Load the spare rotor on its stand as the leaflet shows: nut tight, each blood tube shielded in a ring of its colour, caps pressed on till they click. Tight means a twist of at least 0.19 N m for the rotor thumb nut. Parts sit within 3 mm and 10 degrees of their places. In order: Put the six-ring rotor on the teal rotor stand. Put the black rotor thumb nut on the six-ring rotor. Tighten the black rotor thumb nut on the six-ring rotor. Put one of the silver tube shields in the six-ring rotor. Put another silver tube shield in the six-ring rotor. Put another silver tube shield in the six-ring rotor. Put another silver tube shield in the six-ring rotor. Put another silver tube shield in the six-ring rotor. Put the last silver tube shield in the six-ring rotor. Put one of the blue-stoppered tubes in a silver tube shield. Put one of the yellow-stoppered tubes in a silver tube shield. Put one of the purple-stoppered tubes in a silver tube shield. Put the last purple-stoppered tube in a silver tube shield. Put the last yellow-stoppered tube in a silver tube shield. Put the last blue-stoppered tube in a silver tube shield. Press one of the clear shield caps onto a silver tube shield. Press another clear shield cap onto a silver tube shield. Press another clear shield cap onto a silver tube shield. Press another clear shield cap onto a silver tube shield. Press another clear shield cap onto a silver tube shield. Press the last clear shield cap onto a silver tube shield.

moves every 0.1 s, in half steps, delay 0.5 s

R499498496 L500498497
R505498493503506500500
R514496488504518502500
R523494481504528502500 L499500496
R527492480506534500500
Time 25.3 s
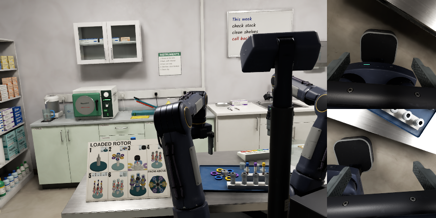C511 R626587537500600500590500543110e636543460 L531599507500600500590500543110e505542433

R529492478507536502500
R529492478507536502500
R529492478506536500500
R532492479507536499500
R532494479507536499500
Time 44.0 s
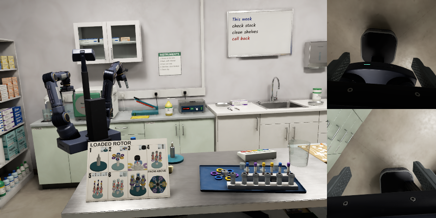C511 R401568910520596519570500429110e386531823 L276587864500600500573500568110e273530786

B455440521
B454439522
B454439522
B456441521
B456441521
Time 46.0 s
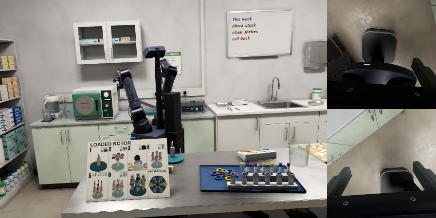C511 R507568956513596524588500452110e519531870 L400587876500600500551500586110e422530802

B487483506
B491488504
B494492503
hold
B497499502
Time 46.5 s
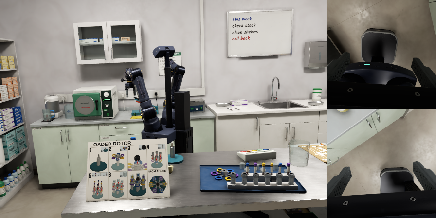C511 R522568966512596525590500456110e536531879 L419587882500600500547500588110e442530807

B492501504
B485502508
B477503511
B470504515
B463504519
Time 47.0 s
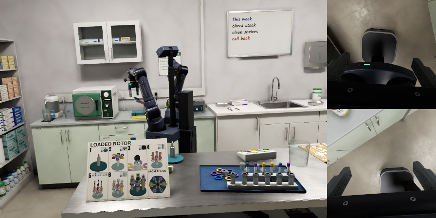C511 R527568970512596525591500458110e542531883 L425587884500600500545500589110e450530809

B457505523
B451505525
B446505528
B440506531
B437506532
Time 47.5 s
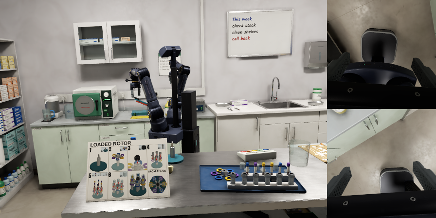C511 R531568965511596525592500461110e549531878 L431587876500600500542500591110e459530802

B434506534
B432506535
B428507537
B427507537
B428506538
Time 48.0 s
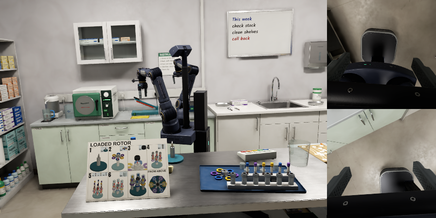C511 R541568953508596526595500470110e568531868 L452587854500600500533500594110e486530783

B427506538
B430506536
B431507535
B433507535
B438506532
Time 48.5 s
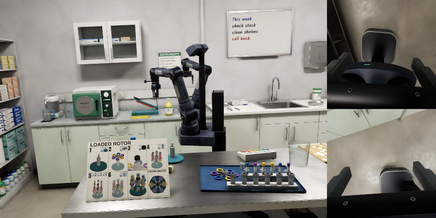C511 R558568937505596527598500483110e596531857 L483587827500600500520500598110e526530762

B443505529
B448505527
B453505525
B458504522
B465504518
